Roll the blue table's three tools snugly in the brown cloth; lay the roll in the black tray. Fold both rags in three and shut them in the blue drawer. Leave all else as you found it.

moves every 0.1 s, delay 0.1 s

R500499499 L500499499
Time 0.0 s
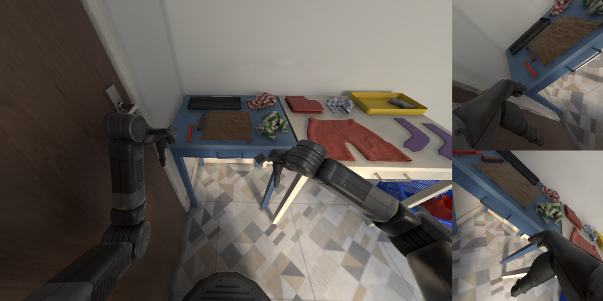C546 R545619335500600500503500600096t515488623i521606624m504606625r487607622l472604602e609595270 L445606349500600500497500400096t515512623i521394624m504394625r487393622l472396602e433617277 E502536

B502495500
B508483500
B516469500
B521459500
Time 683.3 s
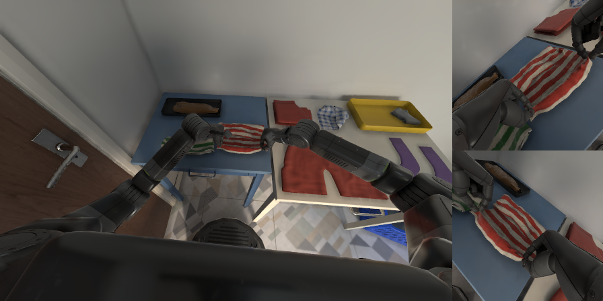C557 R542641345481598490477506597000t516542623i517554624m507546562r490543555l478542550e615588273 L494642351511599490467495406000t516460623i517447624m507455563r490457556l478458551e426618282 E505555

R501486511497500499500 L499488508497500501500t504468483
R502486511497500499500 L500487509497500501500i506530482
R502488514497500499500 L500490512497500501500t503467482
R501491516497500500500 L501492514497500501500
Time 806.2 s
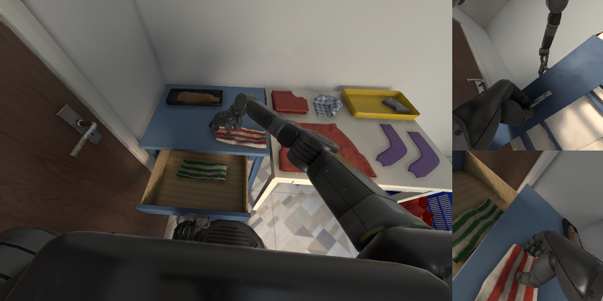C557 R494649372501600505402500518048t515515624i521578625m504579626r487576622l472579609e557586304 L466673271506545589494589455000t515459624i521450625m505454623r487451622l471447609e412616202 E505555

R504502499t500501500i500498500m500498500r500498500l501499500
R504501499t500503500i500498500m500499500r500497500l501496500
R503501499t501516497i499491498m500494499r500496500l500495500
R504502499t503530492i499484497m500490498r500496500l500495500 Ll502506498
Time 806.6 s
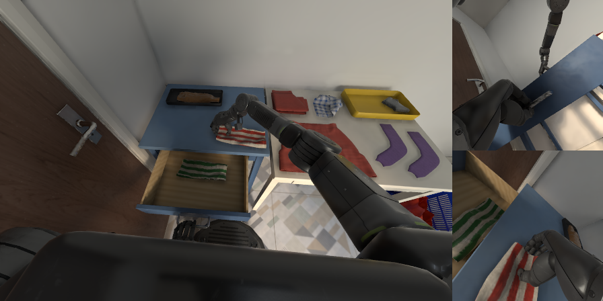C557 R496649372501600505402500518039t515520624i521574625m504576625r487573622l473575610e559587303 L466673271506545589494589455000t515459624i521450625m505454623r487451622l471447609e412615202 E505555

R503502499t504534488i499482495m500489497r500496500l500496500
R503501499t503523491i500485496m500490498r500494500l500494500
R503500499500501500500i500489497m500492499r500493500l500493500
R504501499t501509497i500489498r500493500l500494500
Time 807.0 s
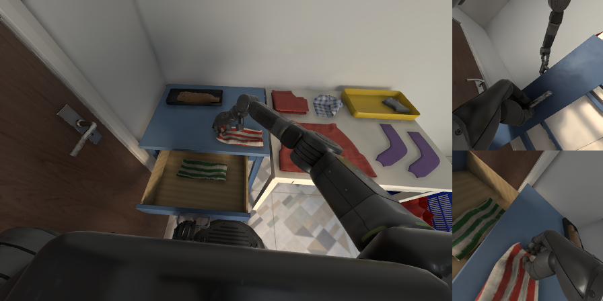C557 R497649371501600505402500518001t517546618i520561623m504563623r487567622l472568610e560587303 L466673270506545589494589455000t515459624i521450625m505454623r487451622l471447609e412615202 E505555

R504501500t501511496i500487497m500495500r500494500l500495500
R504502500t500510497i500488497r500495500l500495500
R504502499t500512495i499486496m500494499r500496500l500496500
R505503499t500511495i499487496r500496500l500496500
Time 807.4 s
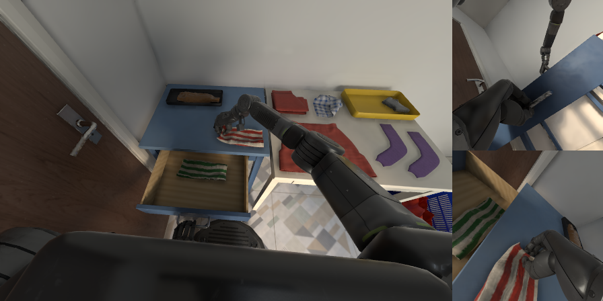C557 R497649371501600505402500519000t518545620i521560624m504561624r487559622l472561610e561587303 L466673271506545589494589455000t515459624i521450625m505454623r487451622l471447609e412616202 E505555

R505503499t501518491i499483494m501492497
R505502500t502520490i500481493m501491497r500498500l500498500
R505502499t502521490r500498500l500498500
R506503499t502521489i499480492
